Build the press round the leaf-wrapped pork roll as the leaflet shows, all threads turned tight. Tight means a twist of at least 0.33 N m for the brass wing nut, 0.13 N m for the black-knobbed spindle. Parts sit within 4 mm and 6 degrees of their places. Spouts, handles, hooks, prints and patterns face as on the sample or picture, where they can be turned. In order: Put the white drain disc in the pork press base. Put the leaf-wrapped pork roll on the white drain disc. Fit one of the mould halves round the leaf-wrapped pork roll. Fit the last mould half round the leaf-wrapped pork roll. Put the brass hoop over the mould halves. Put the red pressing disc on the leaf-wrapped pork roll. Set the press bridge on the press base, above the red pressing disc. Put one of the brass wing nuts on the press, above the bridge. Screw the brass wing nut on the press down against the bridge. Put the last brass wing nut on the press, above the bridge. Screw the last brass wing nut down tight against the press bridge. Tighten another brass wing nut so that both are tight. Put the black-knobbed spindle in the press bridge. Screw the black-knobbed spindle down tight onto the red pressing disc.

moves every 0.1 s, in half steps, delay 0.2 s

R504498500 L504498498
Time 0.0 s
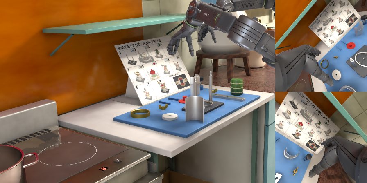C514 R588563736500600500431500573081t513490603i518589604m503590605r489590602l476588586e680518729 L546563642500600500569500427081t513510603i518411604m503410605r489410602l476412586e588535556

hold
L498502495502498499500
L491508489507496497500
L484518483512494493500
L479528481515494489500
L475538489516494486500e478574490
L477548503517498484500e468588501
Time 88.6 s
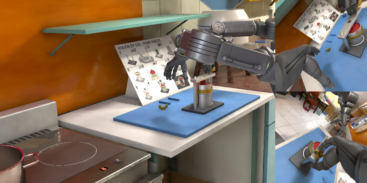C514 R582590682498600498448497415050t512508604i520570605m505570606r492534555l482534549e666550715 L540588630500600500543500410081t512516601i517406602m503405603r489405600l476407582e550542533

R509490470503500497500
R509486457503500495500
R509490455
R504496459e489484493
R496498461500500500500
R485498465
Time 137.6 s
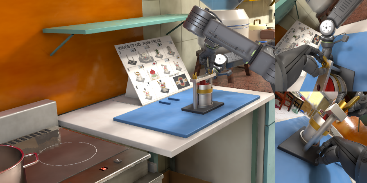C514 R575622692480596479423472443016t508519607i520547605m505547605r492534556l482533550e672573718 L581589682500600500529500404021t506478604i523446605m505444605r492466556l482467550e558526592

R509464581508538491500t504496498i500517500m500517500 L474432464500496500500t494490496
R512466582508540491500t503493499i500518500m500518500 L457430438500500500500t496490497i498503499e482484426
R512468584508542491500t502491500i500514500m500514500 L442454416500498500500t503496500i498502500e474494405
R509470587508542491500t501493500m500509500 L430484407t511506504i498497501e468510399
R508472590505542490500 L425504404498498501500t512509504i498496501e465524396
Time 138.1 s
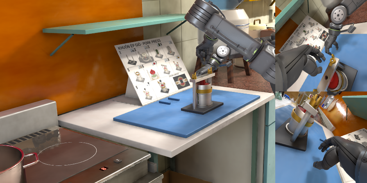C514 R577614713482598490407480470053t512506605i520572605m505572605r492534556l482533550e678563719 L573578671500600501538501407011t502469601i522448605m505444605r492466556l482467550e556521581

R508474590505542490500 L423512403498498501500e468532395
R510472589505540488500 L424516400498496501500t504504501e475536395
R511472587505540488500 L426516400i500499500e480542393
R511472587503542489500 L428516399498496501500e485546395
R509474587503542489500 L428518401498496501500e492552397
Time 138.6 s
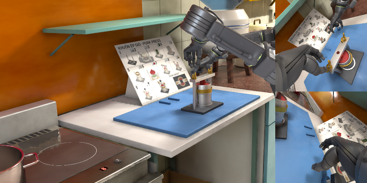C514 R579608732488599497401488497057t513505605i520573605m505574605r492534556l482533550e679556718 L557580652500600501540501408021t512478605i520444605m505444605r492466556l482467550e550528556

R508478590503542489500 L430522405498496501500e497556404
R508488584503538491500 L435528416497496499500e501556418
R506504565502530493500 L453534437e501548443
R506514544501520496500 L473534460e502532466
R505514522 L489524480
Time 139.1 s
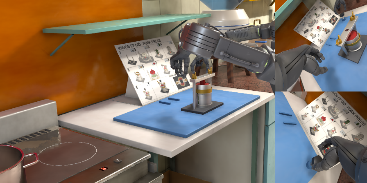C514 R581605752495600501404495529057t513505605i520573605m505574605r492534556l482533550e674552717 L541586631500600500543500410022t512478605i520444605m505444605r492466556l482467550e549540535

R505508509501504497500 L498510492
hold
R501500497
hold
hold
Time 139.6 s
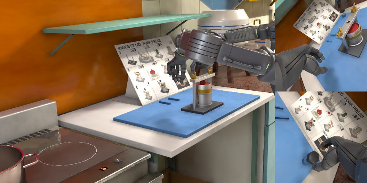C514 R581607755497600501405497531057t513505605i520573605m505574605r492534556l482533550e672552717 L540588630500600499543499410022t512478605i520444605m505444605r492466556l482467550e550542533

hold
R501502497i500499500m500499500
R501514496t500501500
R500530494t500506500i500497500m500497500r500500499l500500499
R501538496t500502500m500498500r500501500l501500500e492514501
R501536497t500506500i500493500m500493500r500500501e491508499
